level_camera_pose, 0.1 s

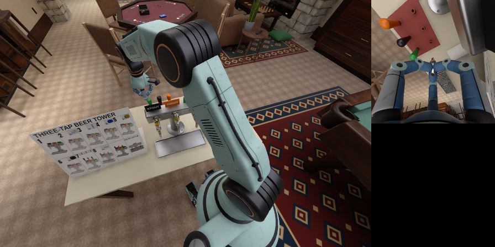R -221 507 491, -1 100 1, -67 0 -75, 3, tips 0 -9 132, 8 4 132, -9 5 132. Base. Camera 741, 0 85 53, 100 0 0
R445627373499600501433500425003t500500500i500500500m500500500 B500500500

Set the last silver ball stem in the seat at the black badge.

R447615369499600500434499425000t500504498i493497495m506497496
